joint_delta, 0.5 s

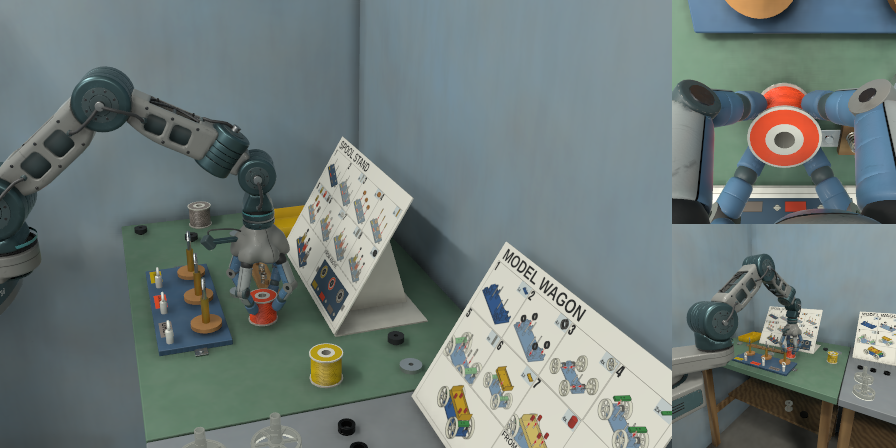R joints 20 -23 42 85 0 53 -54, 667 -28 848, 0 0 -100, 54 84 0, 46, tips 0 -32 157, 33 0 157, 0 33 157, -32 0 157. Torso joints 569. Base. Camera 698 -1315 1544, 8 92 -39, 100 -9 0

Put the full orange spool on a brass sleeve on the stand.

R517444341554500604539485t500512496i482500494m500482494r517500494 T501
